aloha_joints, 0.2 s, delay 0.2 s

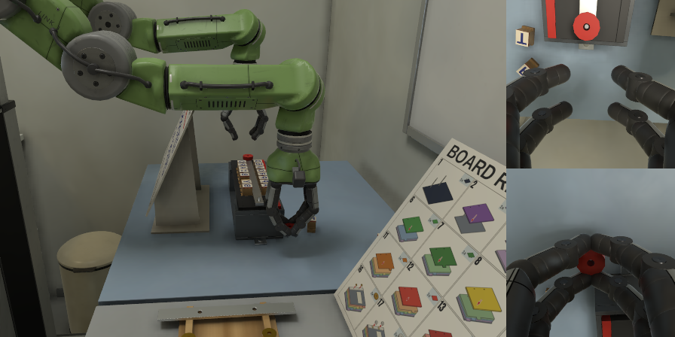R joints 0 2 34 54 145 109 -32, 523 -201 61, 0 0 -100, -100 6 0, 0, tips 19 -5 147, 18 6 147, -18 6 146, -18 -6 146. L joints -5 -24 72 46 39 -117 46, 469 166 131, -1 0 -100, -100 -4 1, 33, tips 19 24 146, 18 -25 147, -18 -24 146, -18 24 147. Torso joints 825. Base. Camera 374 -883 434, 11 93 -36, 99 -11 2
[-0.083, -0.412, 1.261, 0.809, 0.686, -2.047, 0.807, 0.26, 0.019, 0.024, 0.146, 0.018, -0.025, 0.147, -0.018, -0.024, 0.146, -0.018, 0.024, 0.147, 0.008, 0.037, 0.598, 0.938, 2.527, 1.907, -0.566, 0.00, 0.019, -0.005, 0.147, 0.018, 0.006, 0.147, -0.018, 0.006, 0.146, -0.018, -0.006, 0.146, 0.825, 0.000, 0.000, 0.000]

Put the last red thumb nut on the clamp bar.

[-0.083, -0.412, 1.261, 0.809, 0.686, -2.046, 0.807, 0.26, 0.019, 0.024, 0.146, 0.018, -0.026, 0.146, -0.018, -0.024, 0.146, -0.018, 0.024, 0.147, -0.024, -0.078, 0.809, 0.938, 2.451, 2.056, -1.454, 0.00, 0.018, 0.002, 0.144, 0.018, -0.005, 0.142, -0.018, -0.004, 0.142, -0.018, 0.004, 0.142, 0.825, 0.000, 0.000, 0.000]
